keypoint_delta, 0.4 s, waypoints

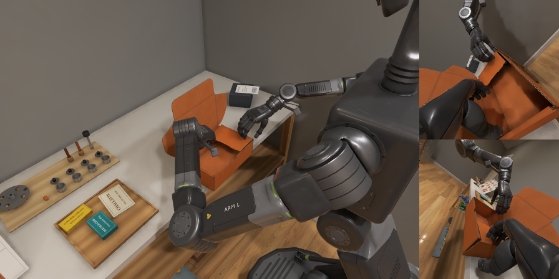R 134 738 892, -35 93 -12, -82 -37 -44, 51, tips 15 14 125, 21 80 125, 4 80 125, -12 81 122, -27 82 109. L -62 703 780, -24 94 23, -63 3 -78, 75, tips 15 -2 125, 21 -92 126, 4 -92 126, -13 -93 121, -27 -92 108. Base. Camera 1639, -3 64 76, 100 5 0

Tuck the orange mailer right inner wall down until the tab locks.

R498517502502497495524513508t501500499m500488501r500500500l500501500 L519530516475492505491491523t500506500i500494500m500493500r501493500l499493497 B500500500
